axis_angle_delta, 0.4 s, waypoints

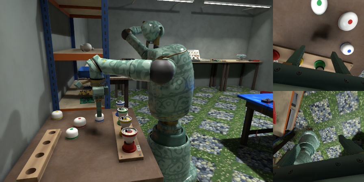R 91 -520 337, 0 1 -100, -68 -73 -1, 110. L 440 405 107, -1 1 -100, 19 -98 -1, 74. Base. Camera 303 1147 411, -4 -96 -27, -100 4 2

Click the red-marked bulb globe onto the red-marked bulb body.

right position: 0.0 0.0 0.0
left position: 11.0 -6.0 -4.7; rotation: -0.27 -0.96 -0.09 0.6
base: 0.0 0.0 0.0
